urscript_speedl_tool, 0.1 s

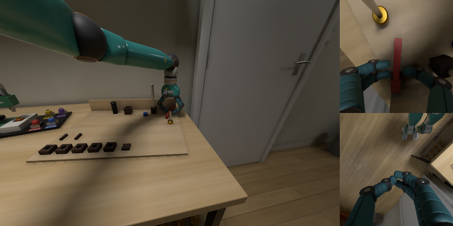R 352 -68 -76, 0 100 0, -80 -1 60, 0, tips 0 -7 145, 12 3 146, -12 3 146. L 3 253 522, 0 100 -1, -95 1 31, 24, tips 0 21 129, 12 -20 131, -12 -20 131. Base. Head 37 26. Camera 268, 0 44 90, 100 0 0

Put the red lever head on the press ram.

speedl(in_tool([0.000, 0.000, 0.000, 0.00, 0.00, 0.00]), a=5) # right
rq_move(255) # right
set_thumb([0.000, 0.000, 0.000]) # right
set_index([0.000, 0.000, 0.000]) # right
set_middle([0.000, 0.000, 0.000]) # right
speedl(in_tool([0.000, 0.000, 0.000, 0.00, 0.00, 0.00]), a=5) # left
rq_move(206) # left
set_thumb([0.000, 0.000, 0.000]) # left
set_index([0.000, 0.000, 0.000]) # left
set_middle([0.000, 0.000, 0.000]) # left
set_base([0.000, 0.000, 0.00])
set_head([0.00, 0.00])
